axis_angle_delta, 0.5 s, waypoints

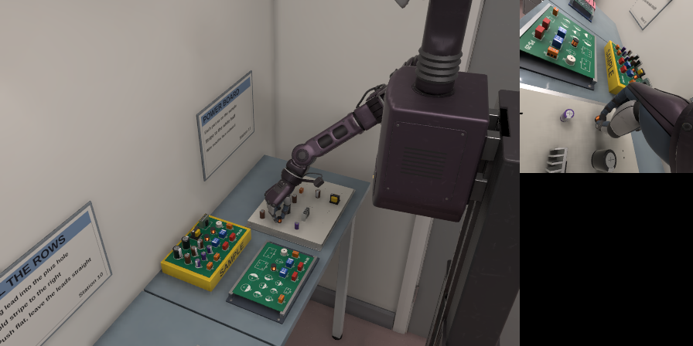R 401 -257 836, 0 0 -100, 61 79 0, 3, tips 13 28 104, 13 49 105, 6 37 54, -8 34 49, -18 34 44. Base. Camera 63 790 1792, 29 -76 -59, -94 -33 -3

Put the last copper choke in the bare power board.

position: 0.0 0.0 3.2; gripper: 0.0; thumb: 0.1 1.1 -0.4; index: 0.2 -1.0 -0.4; middle: 0.0 0.1 -0.2; ring: 0.0 0.1 -0.2; little: 0.0 0.0 -0.1
base: 0.0 0.0 0.0
